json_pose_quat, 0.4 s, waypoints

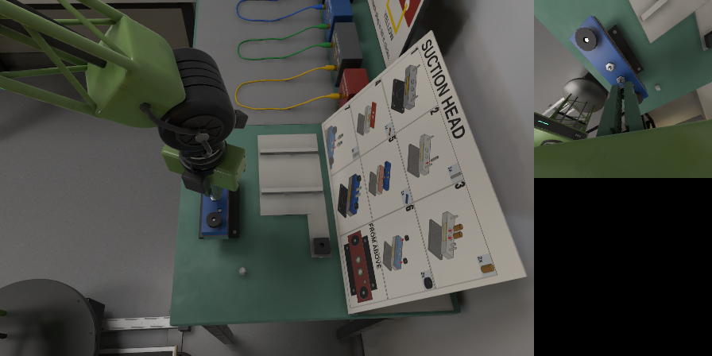R 730 13 115, 0 -1 -100, 80 -59 0, 7. Base. Camera 726 -272 674, 16 45 -88, 95 -30 2
{"arm": {"position": [0.730, 0.013, 0.115], "rotation": [0.002, 0.893, 0.450, -0.002], "gripper": 0.007}, "base": [0.000, 0.000, 0.000]}

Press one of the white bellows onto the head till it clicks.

{"arm": {"position": [0.729, 0.017, 0.108], "rotation": [-0.001, 0.893, 0.450, -0.001], "gripper": 0.000}}
